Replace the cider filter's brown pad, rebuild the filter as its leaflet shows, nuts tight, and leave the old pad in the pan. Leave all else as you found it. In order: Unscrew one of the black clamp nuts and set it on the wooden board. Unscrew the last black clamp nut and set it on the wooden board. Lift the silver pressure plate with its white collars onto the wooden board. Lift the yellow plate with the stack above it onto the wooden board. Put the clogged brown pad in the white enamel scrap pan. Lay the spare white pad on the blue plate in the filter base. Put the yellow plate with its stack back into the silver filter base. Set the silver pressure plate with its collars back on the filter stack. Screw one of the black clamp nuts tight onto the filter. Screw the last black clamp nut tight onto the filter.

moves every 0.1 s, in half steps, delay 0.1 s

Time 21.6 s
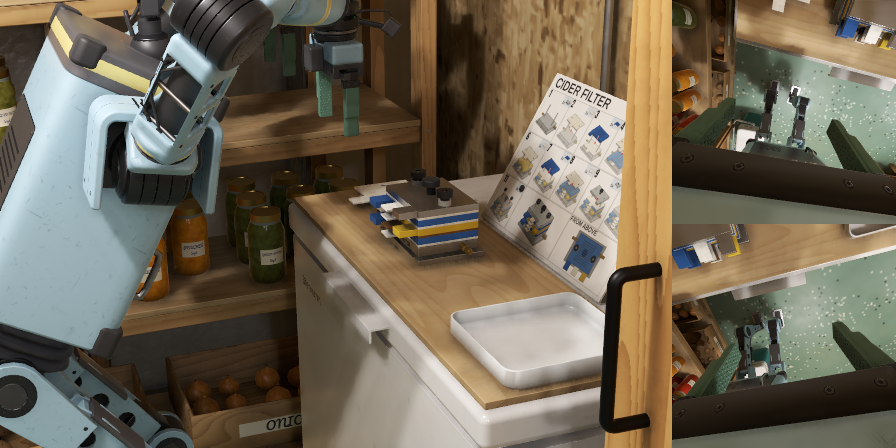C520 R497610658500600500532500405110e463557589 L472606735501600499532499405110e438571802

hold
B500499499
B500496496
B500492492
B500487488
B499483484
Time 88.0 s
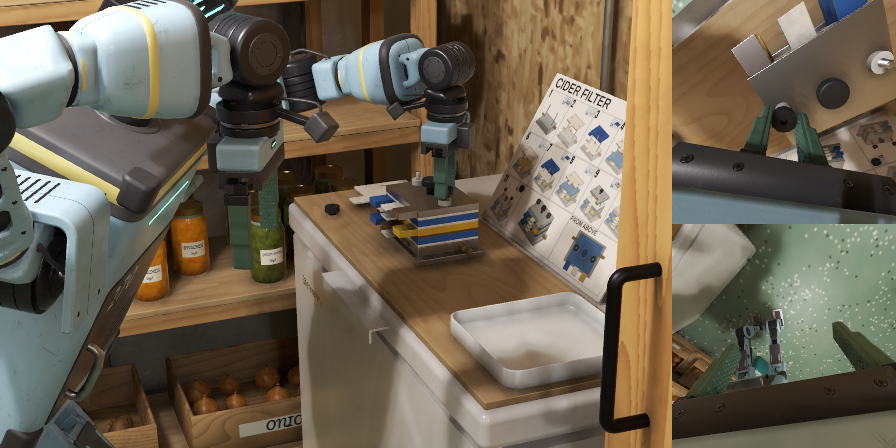C520 R474610538501600500483500402110e411557494 L541653696500600500541500591027e478614738

L500500500500406500500e500496500
L500500500500386500500
L500500500502382500500
L500500500502382500500e498494502
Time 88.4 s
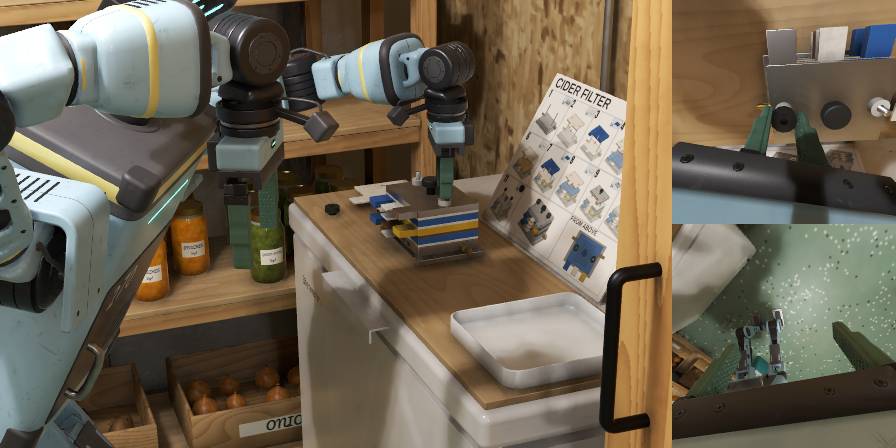C520 R474610538501600500483500402110e411557494 L541653696500600500485500599027e478613738

L500500500502382500500
L500500500502382500500
L500500500502382500500
L500500500502382502500e500496500
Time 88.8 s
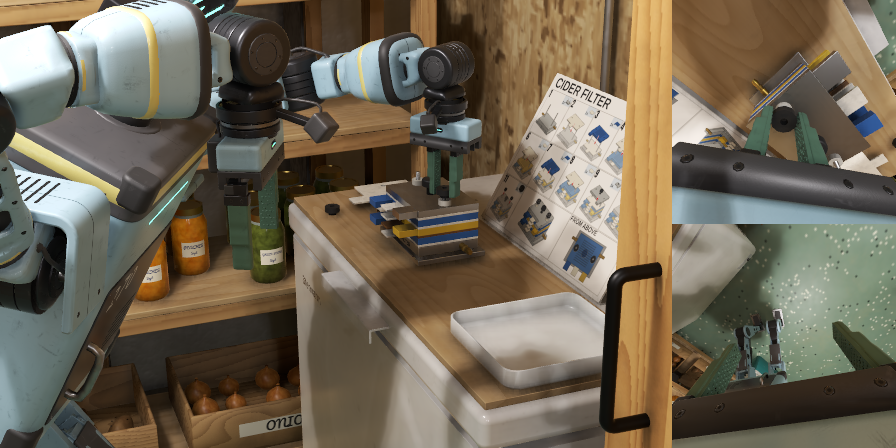C520 R474610538500600500483500402110e411557494 L541653696500600499414500551027e478613738

L500500500502382502500
L500500500502382500500
L500500500502382500500e502496500
L500500500500380500500
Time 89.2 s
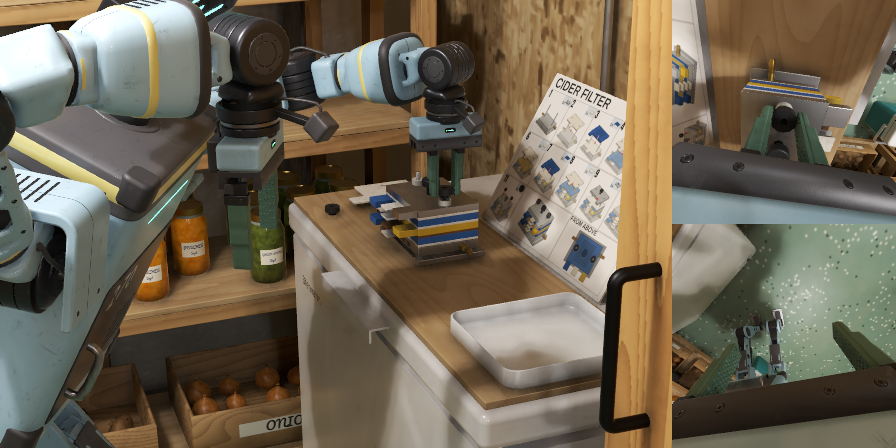C520 R474610538501600500483500402110e411557494 L541653696500600500406500466027e478613738

L500500500500380500500
L500500500502382500500
L500500500502382500500e502494500
L500500500502382500500
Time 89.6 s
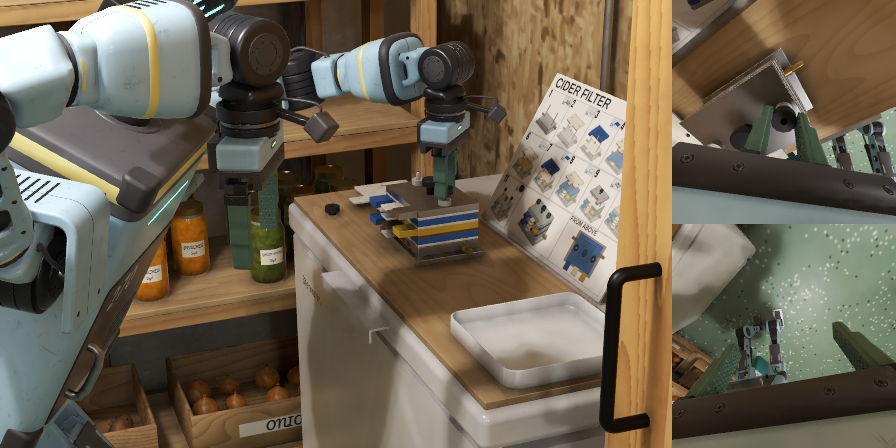C520 R474610538500600500483500402110e411557494 L541652696500600500467500405027e478613738

L500500500502382500500
L500500500502382502500e502498500
L500500500502382502500
L500500500502382502500
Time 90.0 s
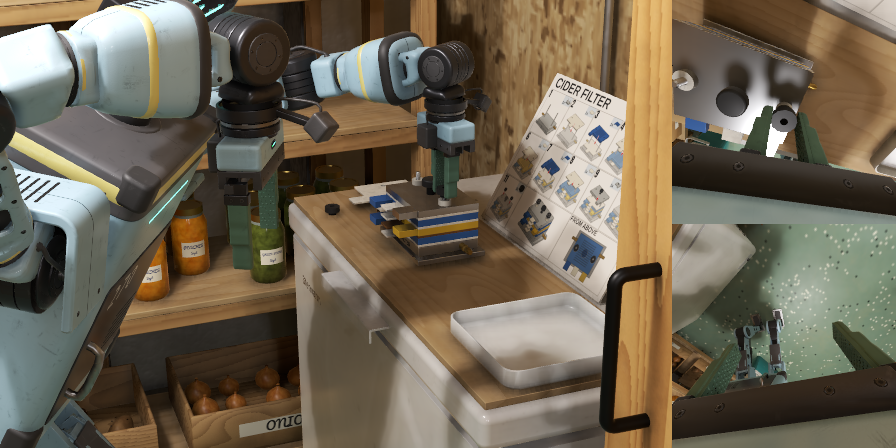C520 R474610538501600500483500402110e411557494 L541652696500600499552499415027e478612738

L500500500502382502500e500496502
L500500500502382500500
L500500500502380500500
L500500500500380500500e498498502
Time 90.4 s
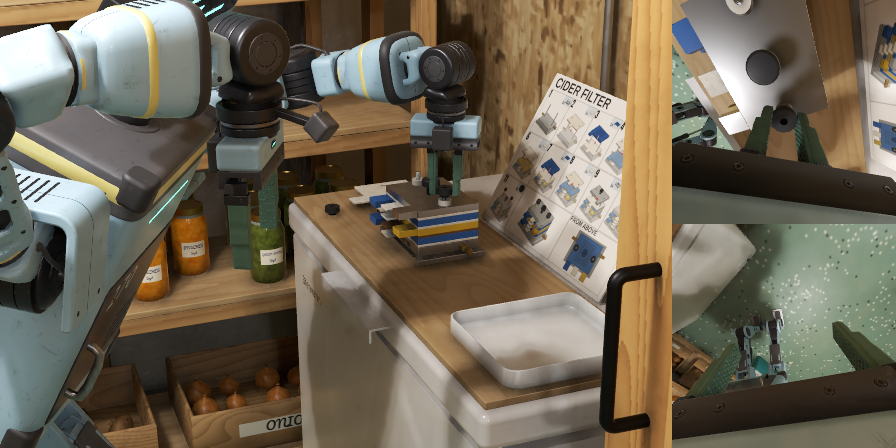C520 R474610538501600500483500402110e411557494 L541652696500600500599500486027e478611738

L500500500500390500500
L500498500502432500500
L500496500502476500500
L500494500500496500500
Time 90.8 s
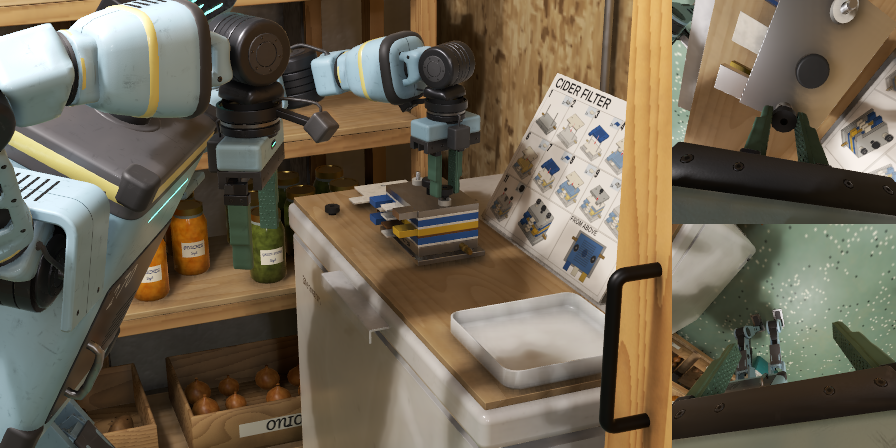C520 R474610538501600500483500402110e411557494 L541652696500600500582500557027e478611738

hold
hold
hold
L500488500
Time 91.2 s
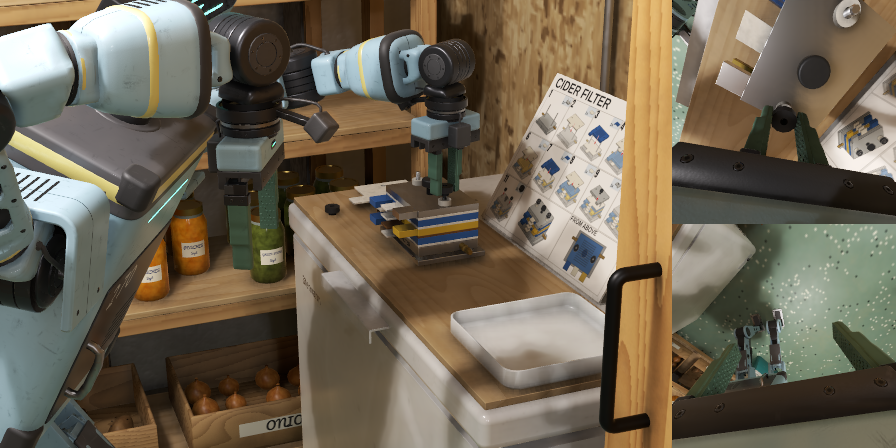C520 R474610538500600500483500402110e411557494 L541652696500600500581500558027e478611738

L498474500500504500500
L493460507500522500500
L484456517500544500500
L465476538500560500500
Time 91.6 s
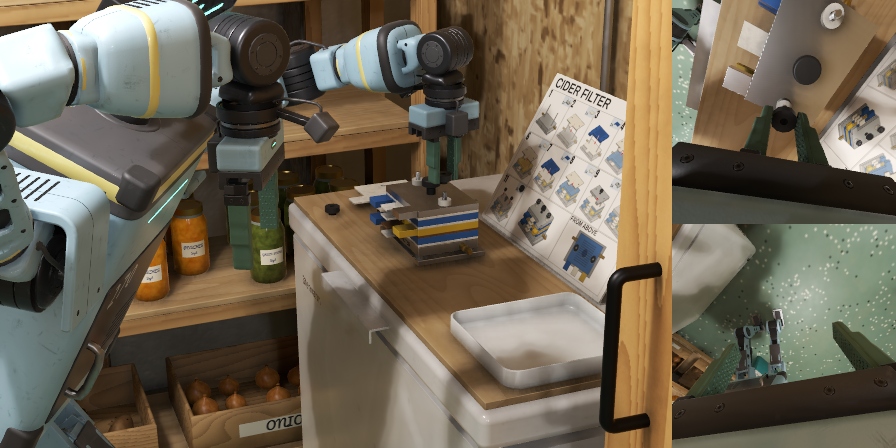C520 R474610538500600500483500402110e411557494 L540645697500600500588500548027e478610738

L449502559498568500500
L436518571498570500500
L433526573500570500500
L431528574500570502500
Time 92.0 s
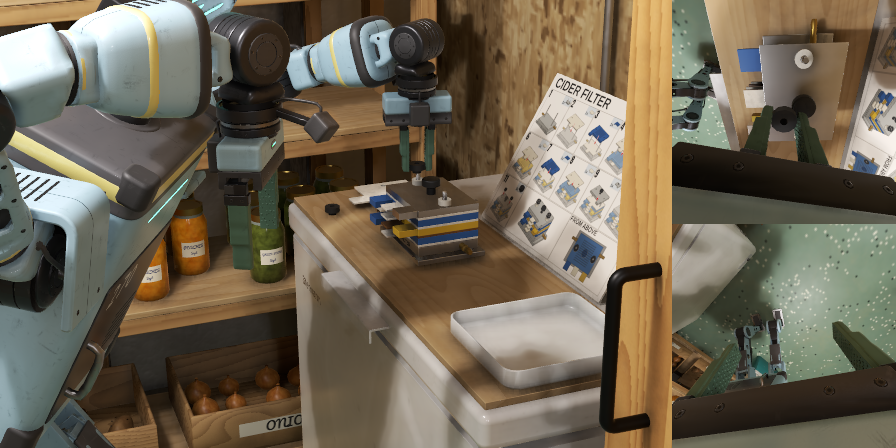C520 R474610538501600500483500402110e411557493 L528646710501600500600499500027e466612746

L431528574500570502500
L433530575500570502500
L433532573498570500500e411520526
Re500504500 L436544569498566500500e412526518
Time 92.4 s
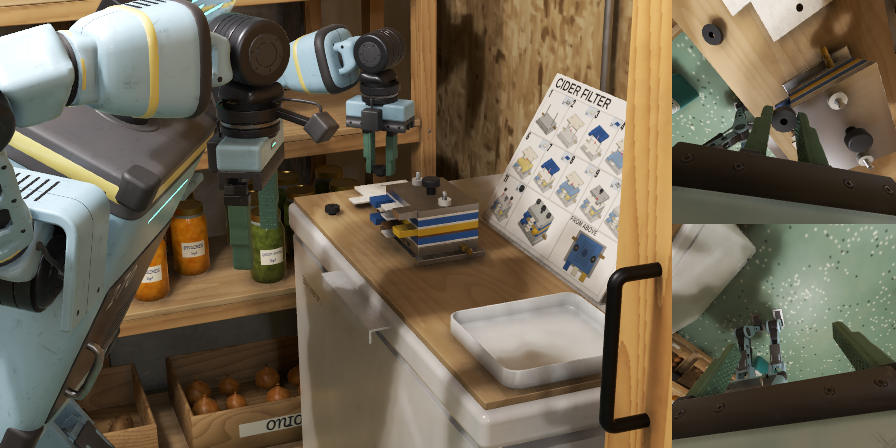C520 R474610538501600500483500402110e411557493 L514652726500600500586500450027e447616754

L443556562500560500500
L457572549500548500500
L467584536500534502500
L481580519500520500500
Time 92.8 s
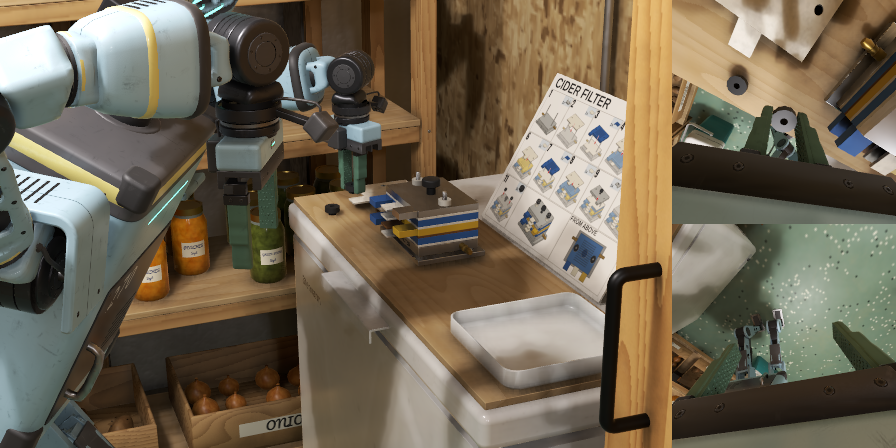C520 R474610538501600500483500402110e411557493 L502666738500600500560500420027e429621757

L491568509500508500500
L498546502
Re502500500 L500528500500500500519e498508500
L500512500
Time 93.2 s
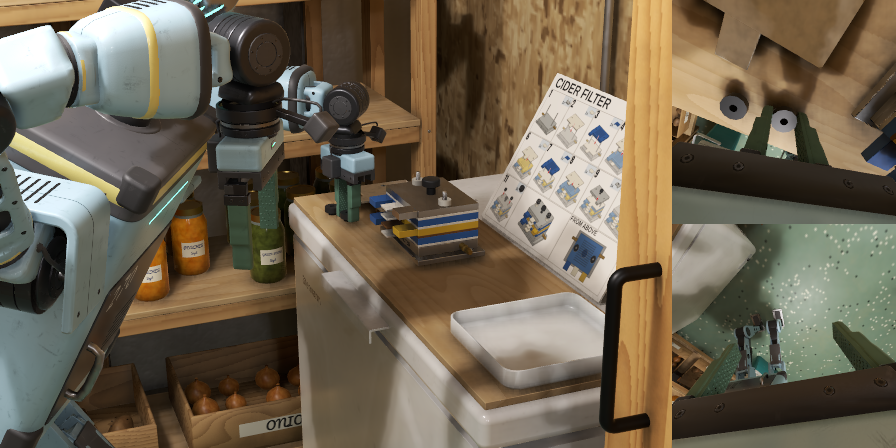C520 R474610538501600500483500402110e411557493 L500679740499600500555500416027e425621757

hold
hold
L500500500
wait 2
L500488500
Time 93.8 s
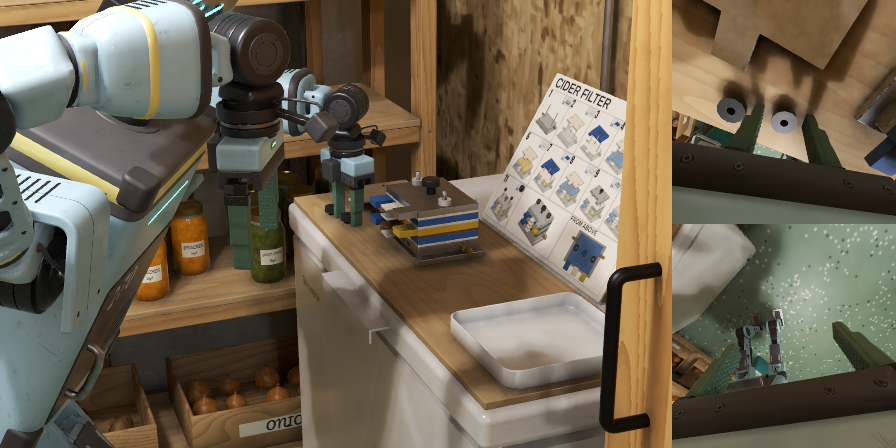C520 R474610538500600500483500402110e411557493 L500680740500600500555500416046e425622757

L500472500
L502450498500504500500
L503430495500506500500
L513416490500508500500
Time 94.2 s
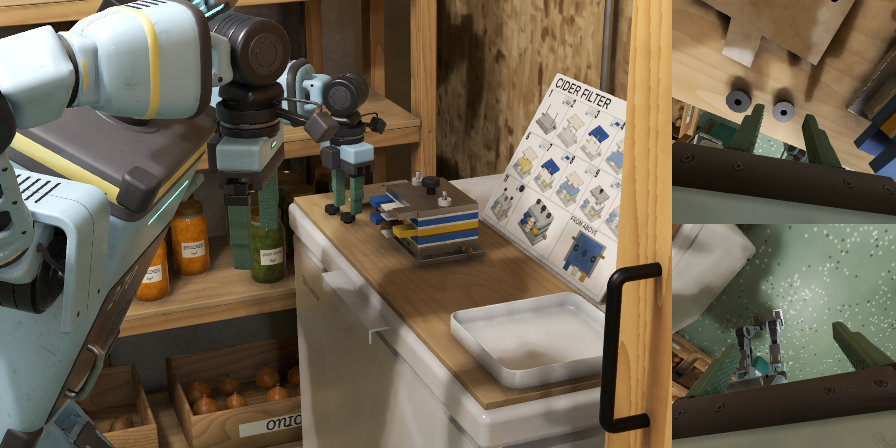C520 R474610538500600500483500402110e411557493 L501672740500600500553500415046e425622757

L525410480500512500500
L541418465500514500500
L556432455500514500500
L568452445500514502500
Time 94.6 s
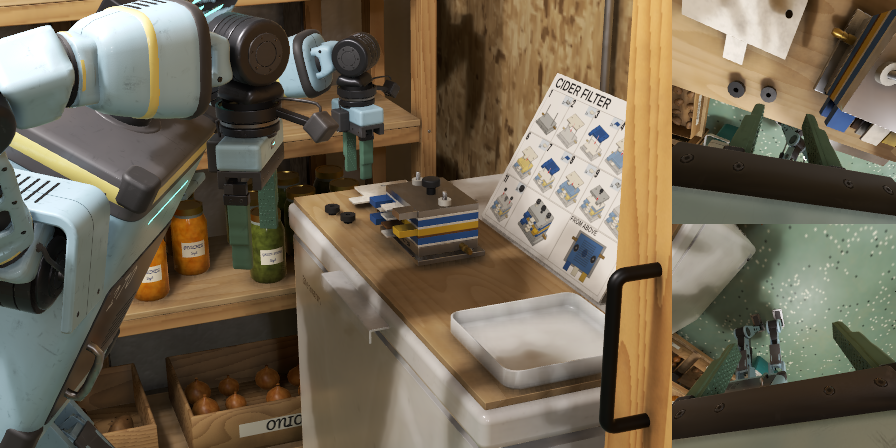C520 R474610538501600500483500402110e411557493 L507654734500600500545500411046e433619757

L575470438500512502500
L579486433500510500500
L577494433500510500500e586480466
Re500496500 L571496438502510500500e577478464
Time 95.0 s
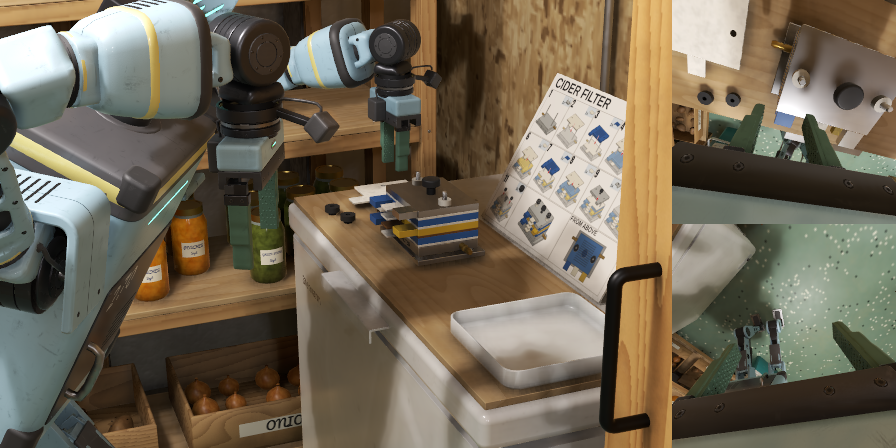C520 R474610538500600500483500402110e411557493 L524648720499600500537500407046e454615752

L562498446502508498500
L544500461500506498500
L527498478
L513498490
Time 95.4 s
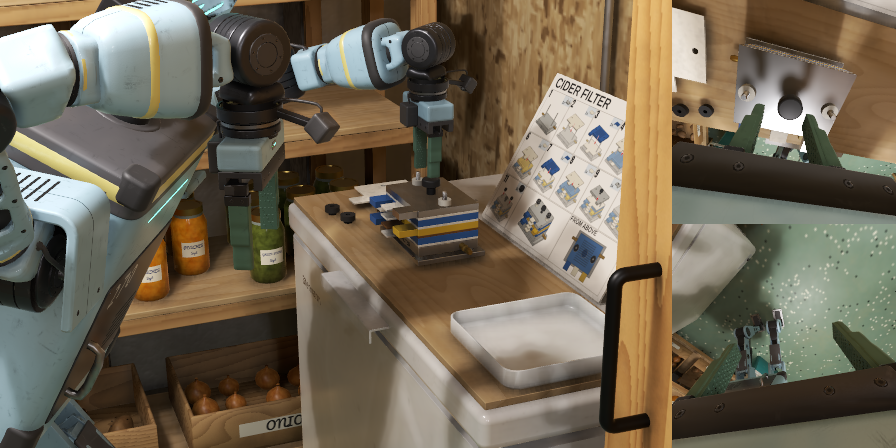C520 R474610538500600500483500402110e411557493 L535647710499600500532500405046e468612745

hold
hold
hold
L500508502500502500497
L502514502
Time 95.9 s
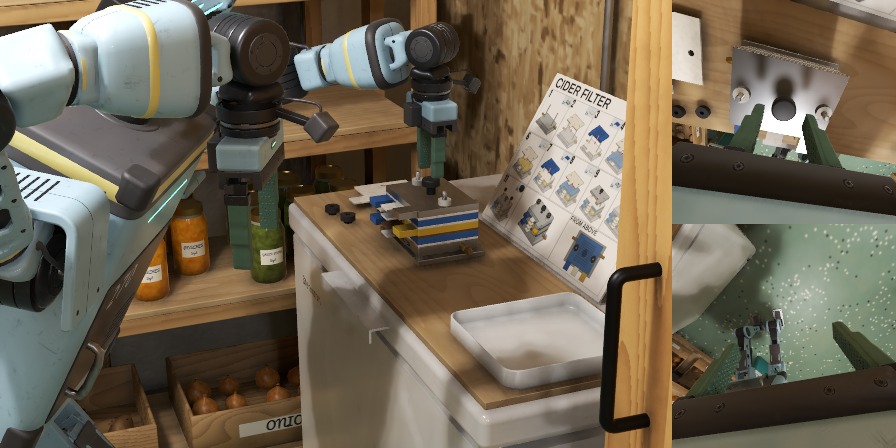C520 R474610538501600500483500402110e411557493 L536647709500600500532500405046e470612744

L502524500500500500500
L500530500
L498528500
L500518500
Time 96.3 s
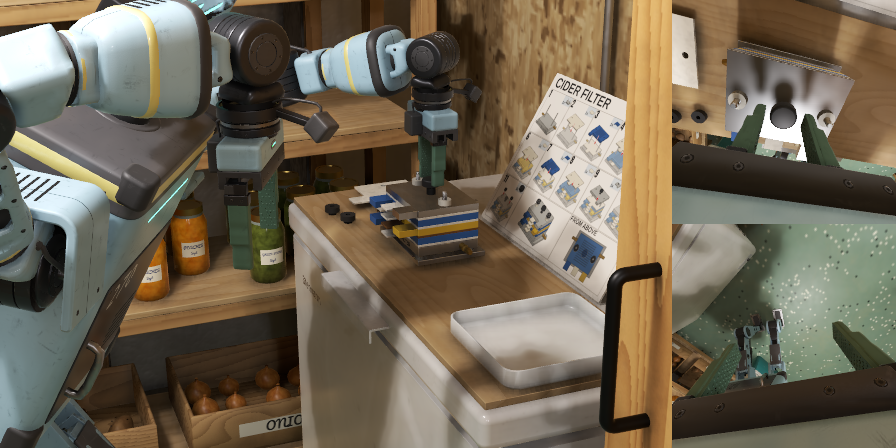C520 R474610538501600500483500402110e411557493 L537652709500600500532500405043e469613744

L500508500
hold
hold
L500500500500500500460
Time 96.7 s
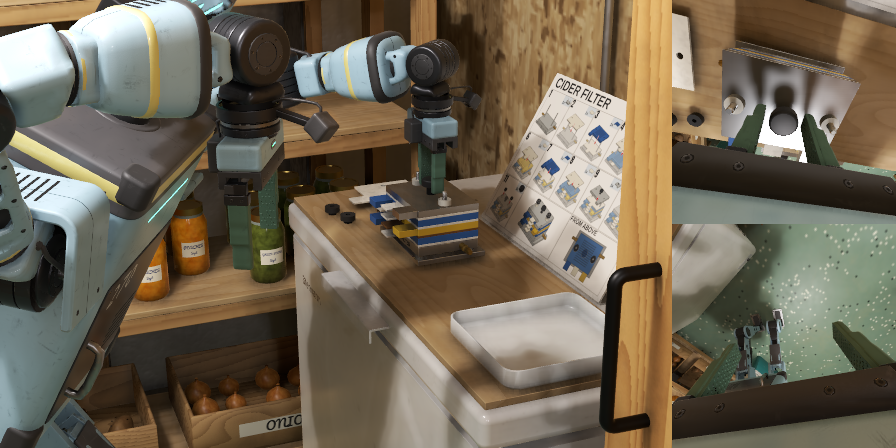C520 R474610538501600500483500402110e411557493 L537654709500600500532500405043e469614745

L500500500500500500460
L500500500500500500462
hold
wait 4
L500488500
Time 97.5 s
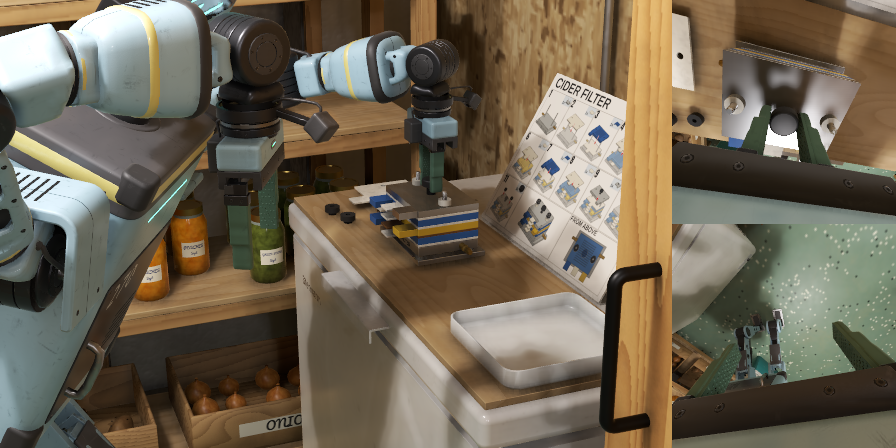C520 R474610538501600500483500402110e411557493 L537654710500600500532500405031e469614745

L500474500
L500450500
L500432498
L507426491e516474485
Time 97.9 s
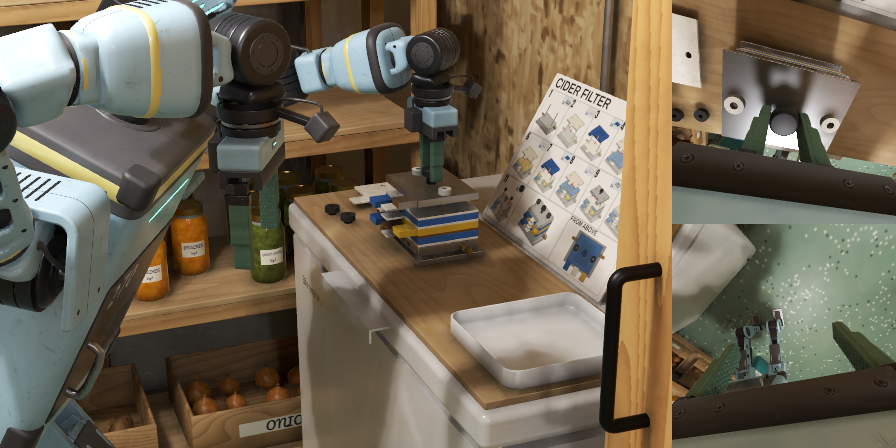C520 R474610538500600500483500402110e411557493 L537648710500600500532500405031e470613744

L517438477e527474478
L529466453e539480467
L537494429e550486458
L533510414e550490456
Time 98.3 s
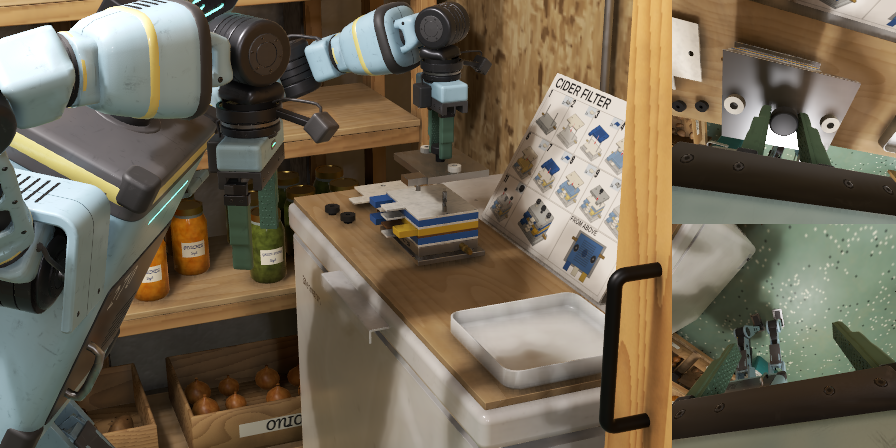C520 R474610538500600500483500402110e411557493 L541638702500600500532500405031e476608739

L521516404e546498456
L503518402e538502462
L487518403e528500469
L472526409e521500477
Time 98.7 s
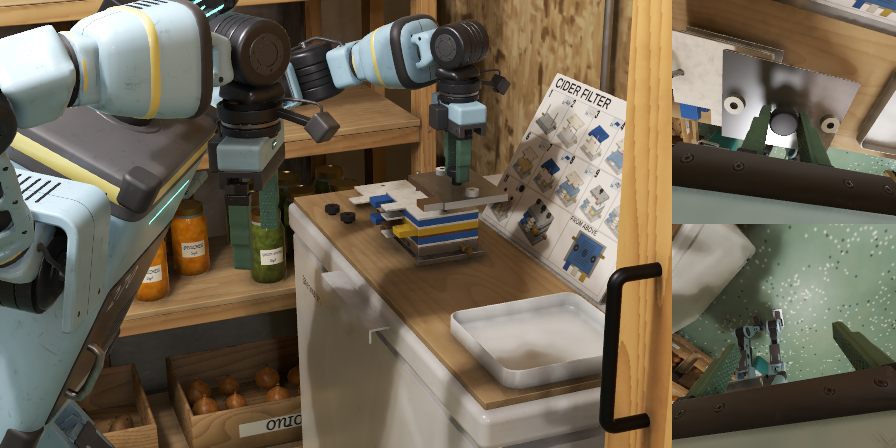C520 R474610538500600500483500402110e411557493 L545642682500600500532500405031e486607730

L461536417
L455552432
L453566447
L460578464
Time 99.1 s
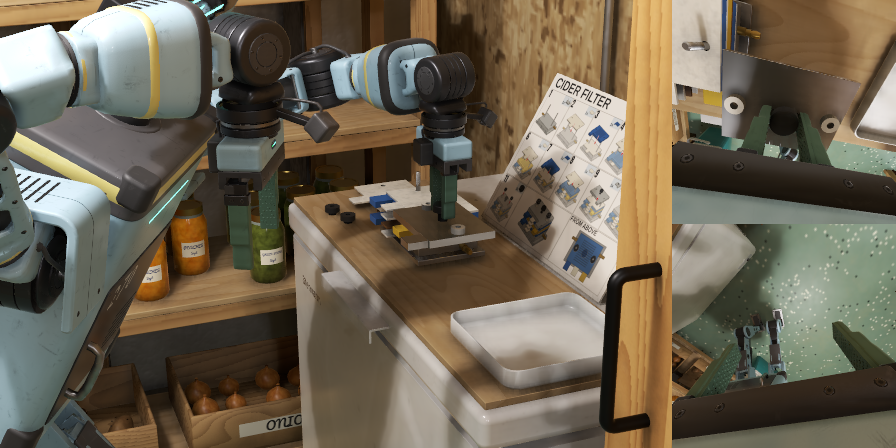C520 R474610538500600500483500402110e411557493 L536652665500600500532500405031e490609726

L470582478
L482576489e499526504
L491564495e500518500
L498540498
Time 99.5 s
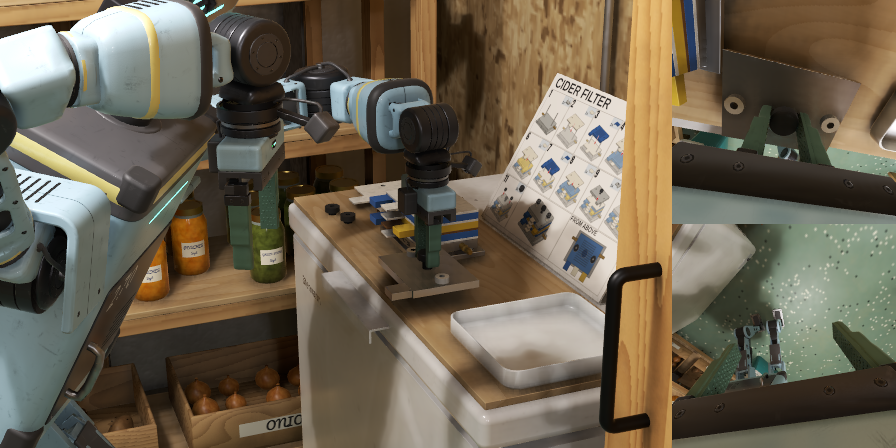C520 R474610538500600500483500402110e411557493 L531670660500600500532500405031e490616726

L498526500500500500515
hold
L498504500
hold
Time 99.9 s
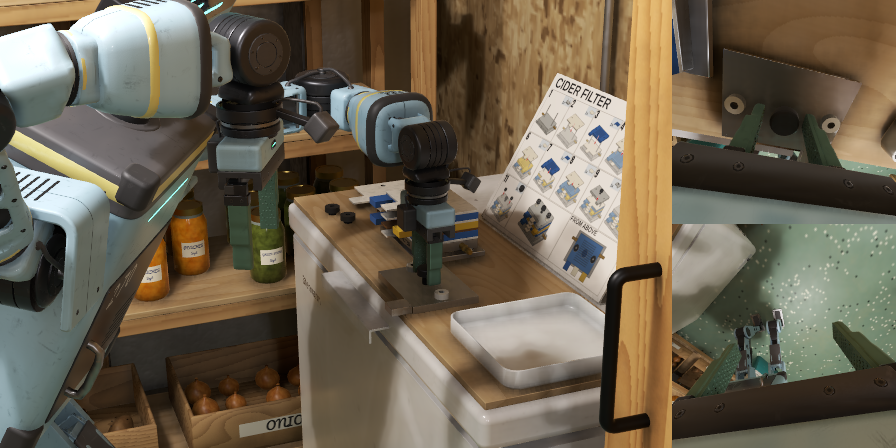C520 R474610538501600500483500402110e411557493 L531675660500600500532500405046e490618726

hold
hold
L500488500
L500472502
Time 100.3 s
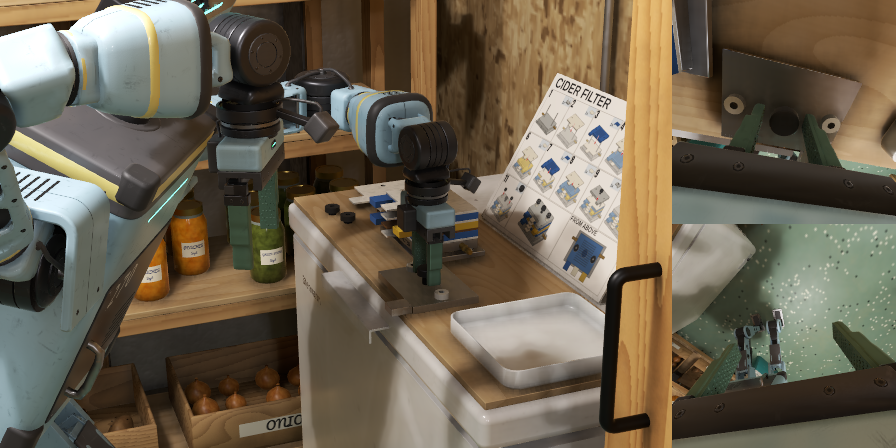C520 R474610538500600500483500402110e411557493 L531675660500600500532500405046e490618726

L500446502
L499428506
L494424527
L490436554
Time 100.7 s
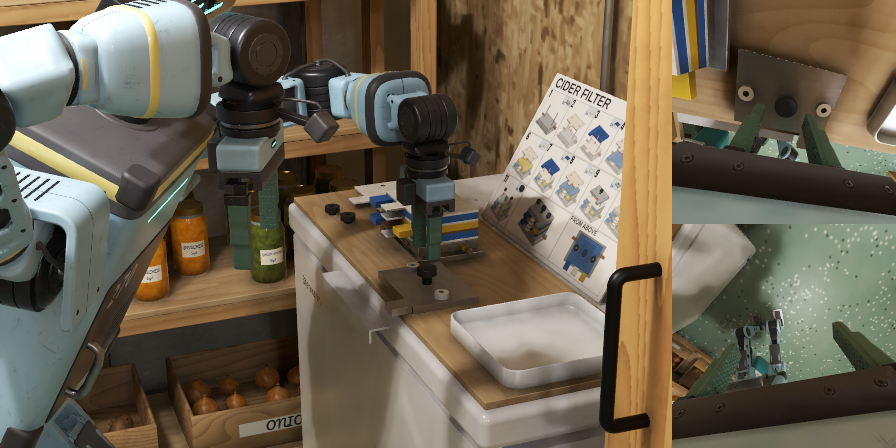C520 R474610538500600500483500402110e411557493 L530662662500600500532500405046e490615727

L486460579
L482482594e440494558
L483494596
L485496583
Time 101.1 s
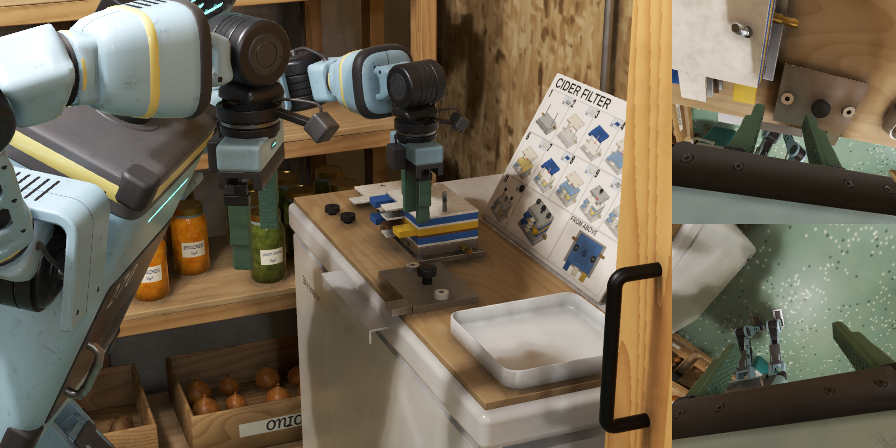C520 R474610538500600500483500402110e411557493 L527655679500600500532500405046e480612736

L489498560
L493500535
L499500516
hold
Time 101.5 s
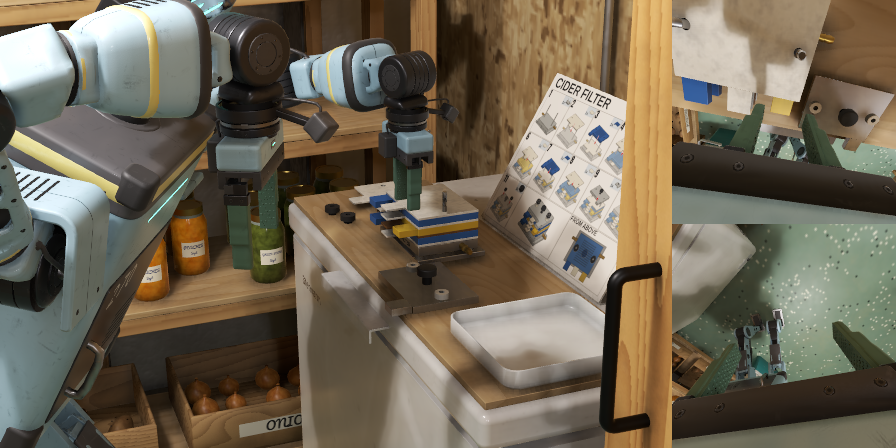C520 R474610538501600500483500402110e411557493 L525655691500600500532500405046e470613744

L500500500
hold
L500502500500500500496
L500512500
L500526498
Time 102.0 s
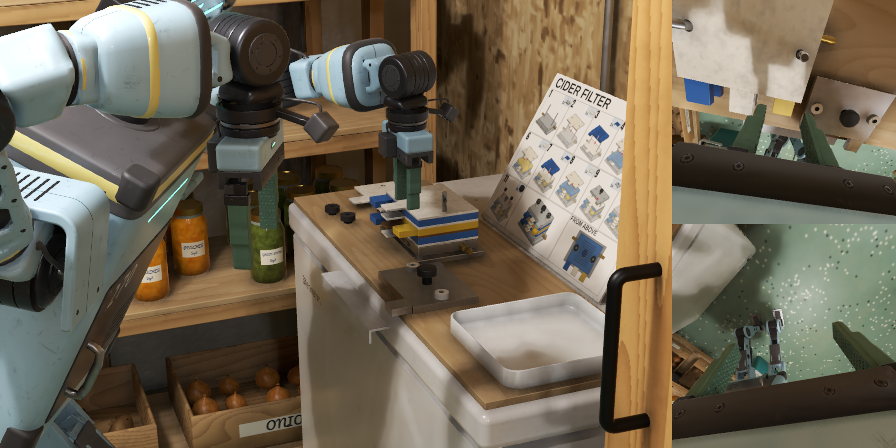C520 R474610538501600500483500402110e411557493 L525655691500600500532500405042e470613744

L500544498
L500556500
L498548500
L498532500
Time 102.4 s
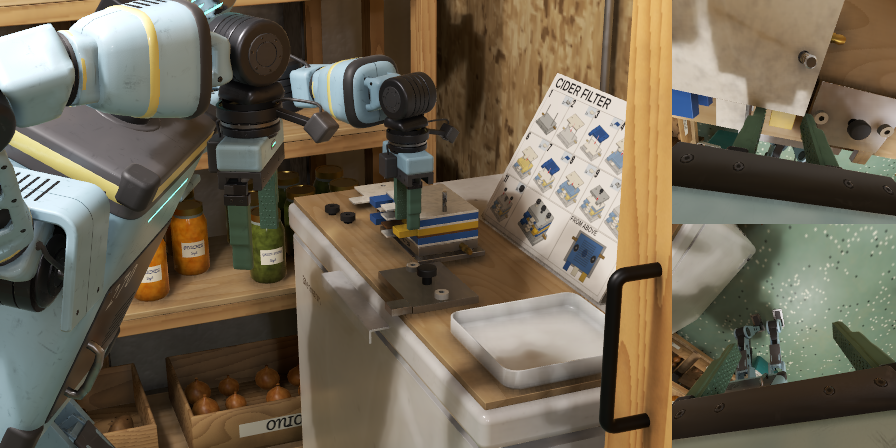C520 R474610538501600500483500402110e411557493 L525665691500600500532500405042e470616744

L500514500
hold
hold
L500500500500500500460
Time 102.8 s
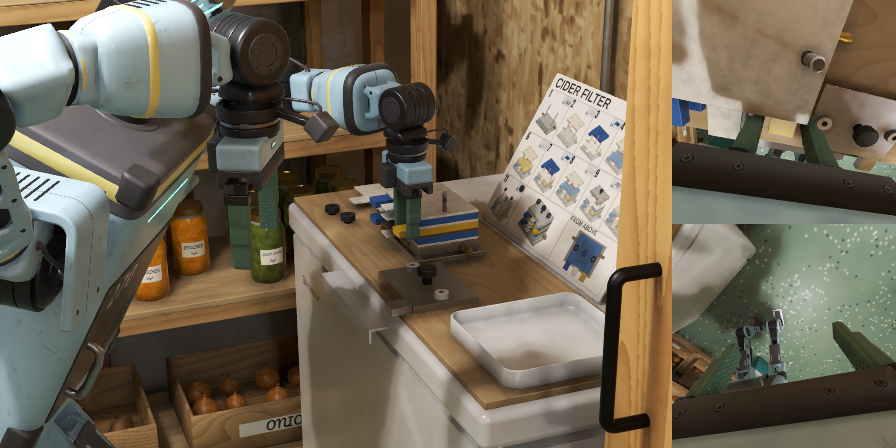C520 R474610538501600500483500402110e411557493 L525668691500600500532500405042e469617745

L500500500500500500460
L500500500500500500468
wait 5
L500490500
L502478500
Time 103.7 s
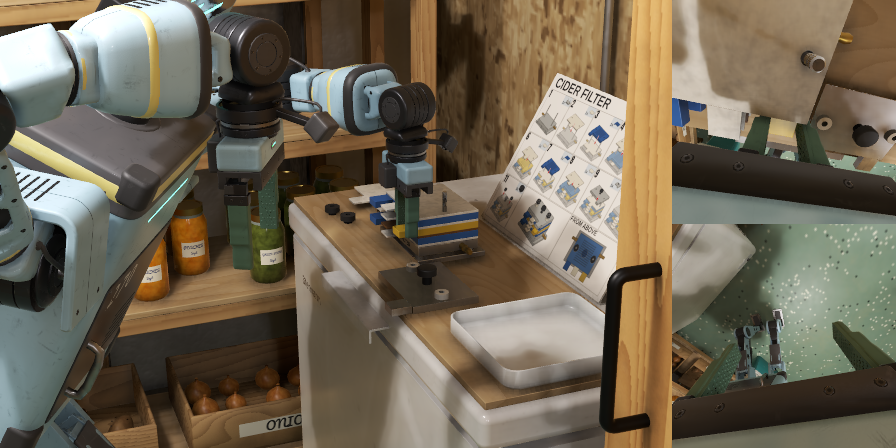C520 R474610538501600500483500402110e411557493 L525668691500600500532500405029e469617745

L502468502
L500464500
L500460500
L500460500
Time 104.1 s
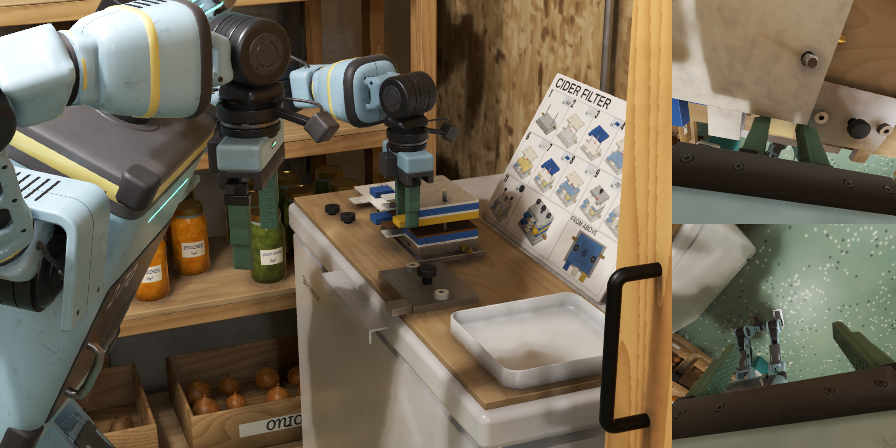C520 R474610538500600500483500402110e411557493 L525662691499600499532499405029e469616744

L502462500
L500464500
Re500502500 L500464500e504484497
L500464500e503484495
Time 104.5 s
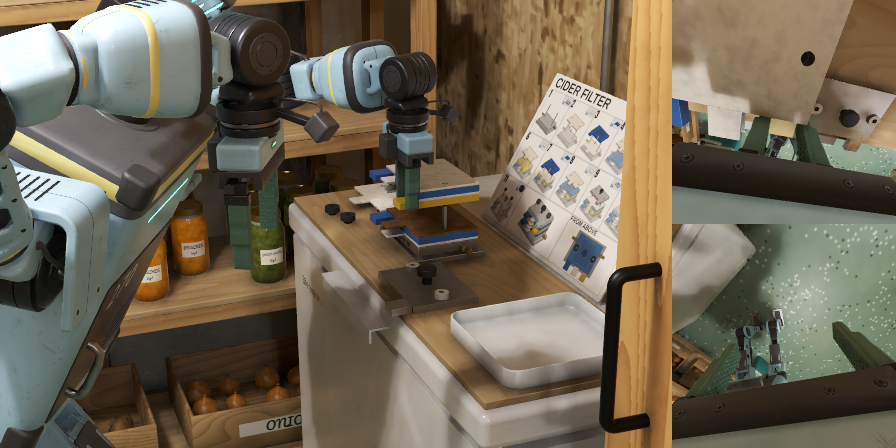C520 R474610538500600500483500402110e411557493 L525654691499600499532499405029e470614744

L502460500e505488495
L504458497e509488493
L510454486e518480485
L522456472
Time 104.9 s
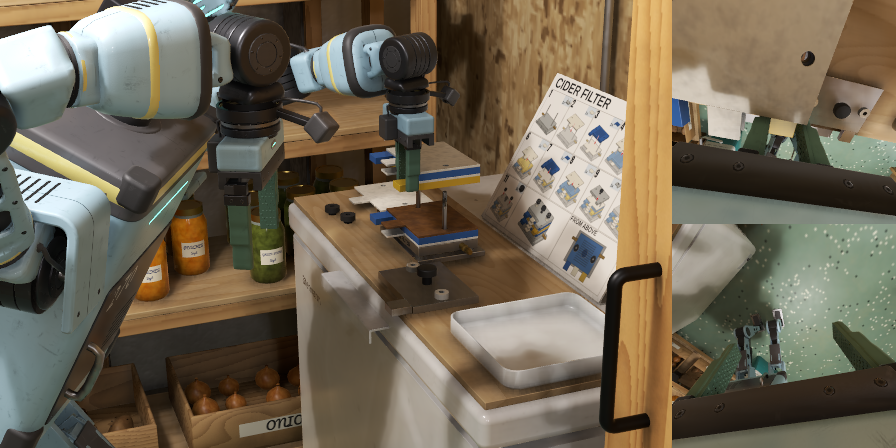C520 R474610538500600500483500402110e411557493 L525646690499600499532499405029e471611743

L538478447
L555506425
L564524415
L566528415
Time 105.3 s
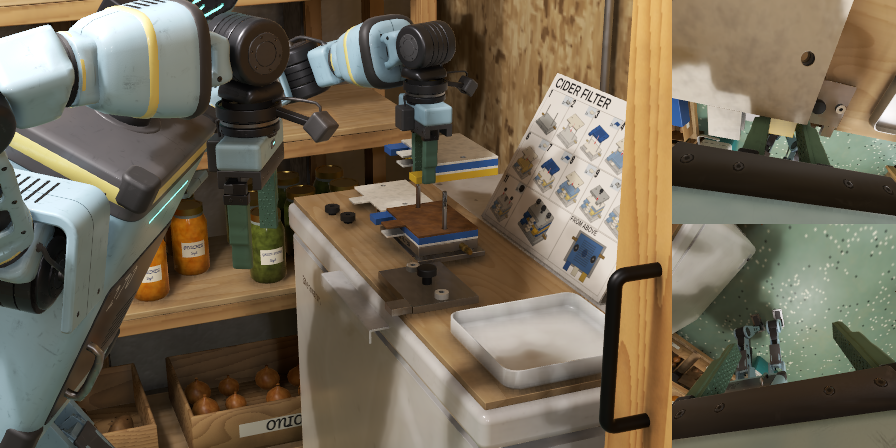C520 R474610538501600500483500402110e411557493 L533642680499600499532500405029e482608734

L564532415
L562538417
L557554424e547510426
L552570433e540518431
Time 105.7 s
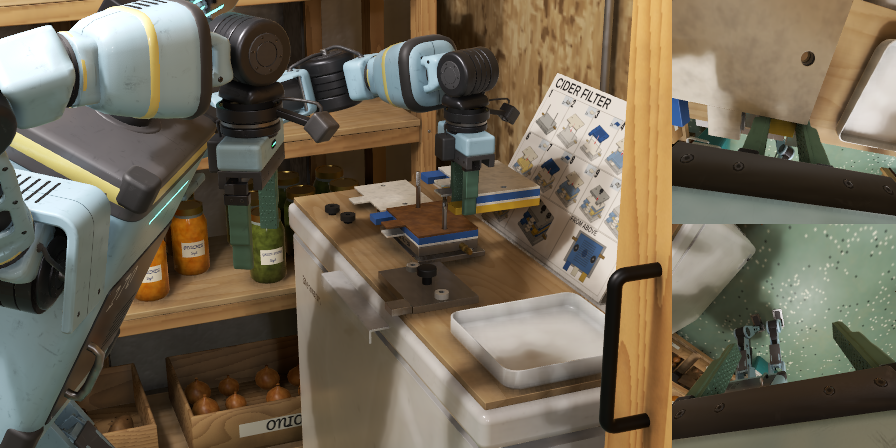C520 R474610538500600500483500402110e411557493 L547649662499600499532500405029e496609718

L541584449e528530447
L529594463e518540463
L517590479e511540478
L509580491e504536489
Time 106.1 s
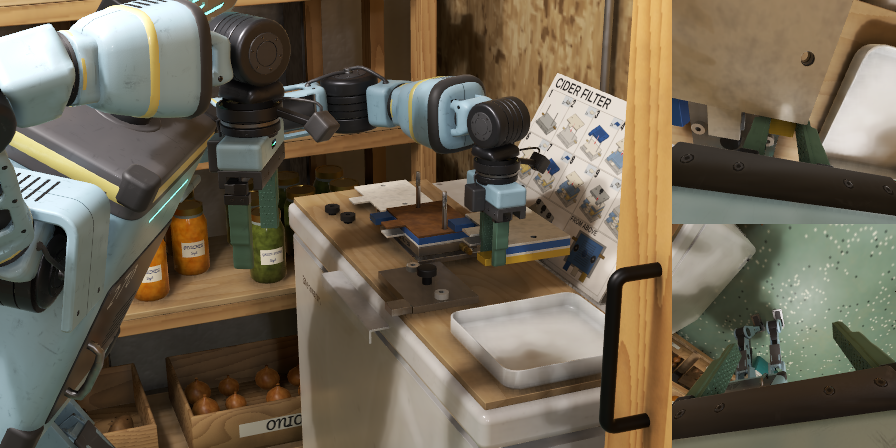C520 R474610538501600500483500402110e411557493 L556667649499600499531499405029e502615705

L504552499e501522496
L500532502502500498517
L500514502
hold
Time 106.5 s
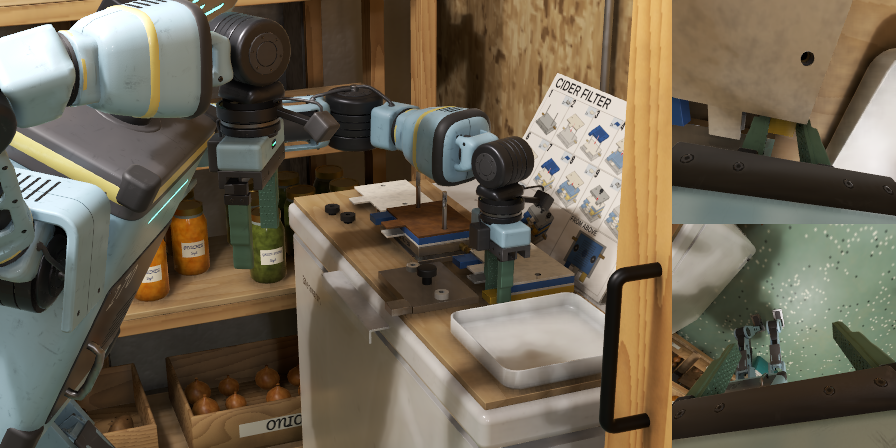C520 R474610538501600500483500402110e411557493 L557680648500600499532499405037e503621704

L500502500
hold
hold
hold
L500488500
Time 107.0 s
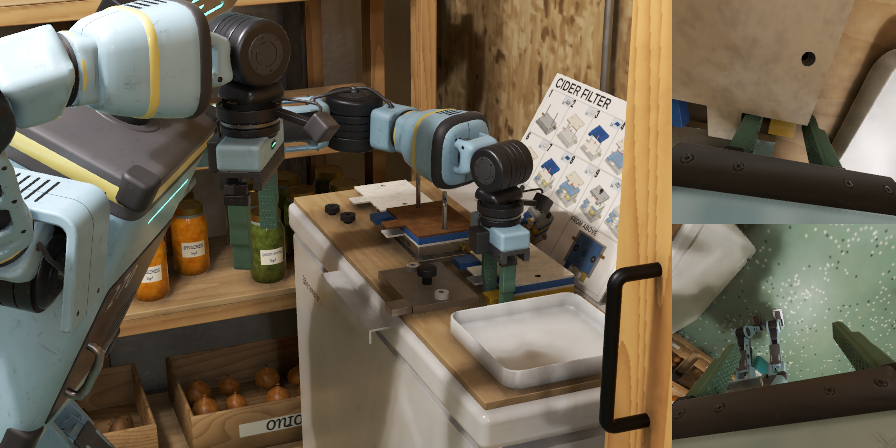C520 R474610538500600500483500402110e411557493 L557680648500600500532500405046e503621704

L500472500
L500444500
L497426505
L485428523
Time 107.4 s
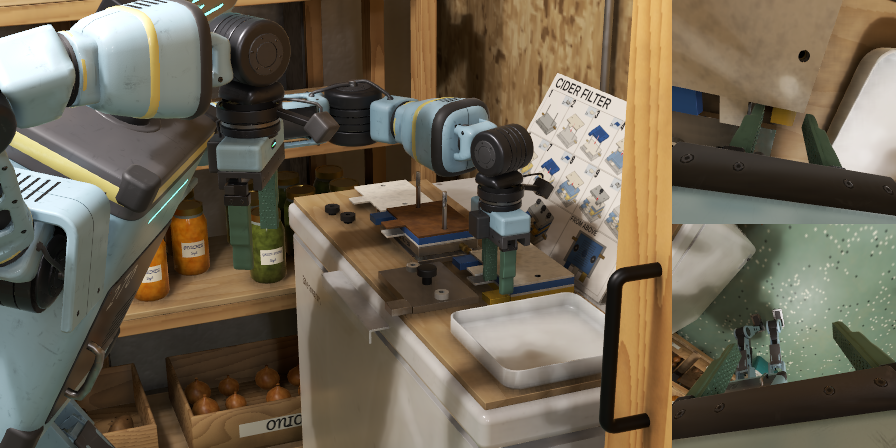C520 R474610538500600500483500402110e411557493 L557672648500600500532500405046e503619704

L471446545e476472550
L456470570e463480573
L446490583
L441502590
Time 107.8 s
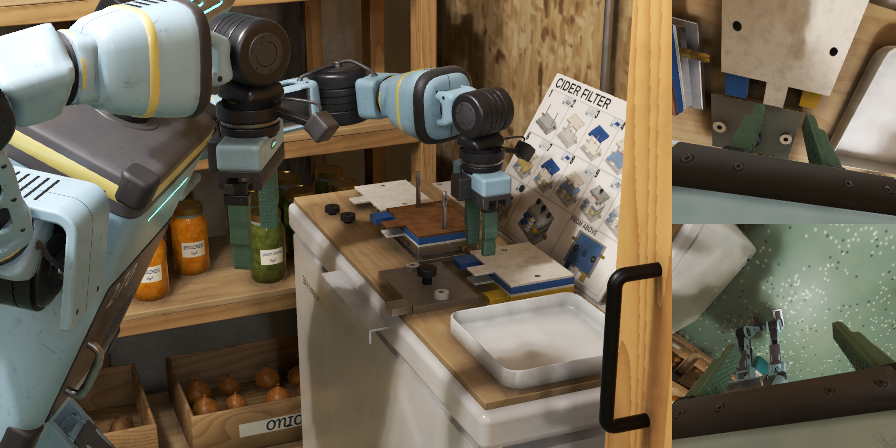C520 R474610538501600500483500402110e411556493 L550662660500600500532500405046e498613714

L441500590
L439500591
L439502591
L441502590
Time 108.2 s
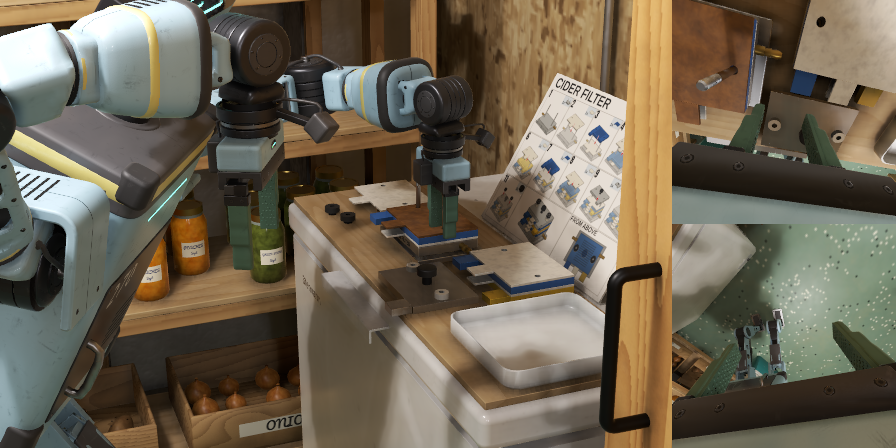C520 R474610538500600500483500402110e411557493 L537662679501600500532500405046e484614732

L443500588
L446500583
L451500575
L466500552
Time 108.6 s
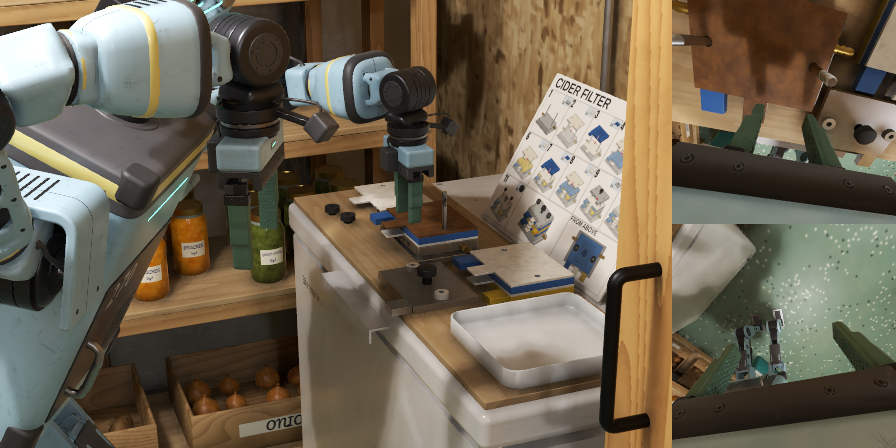C520 R474610538501600500483500402110e411557493 L524662698501600500532500405046e467616746

L479500532
L490502514
hold
L500500500
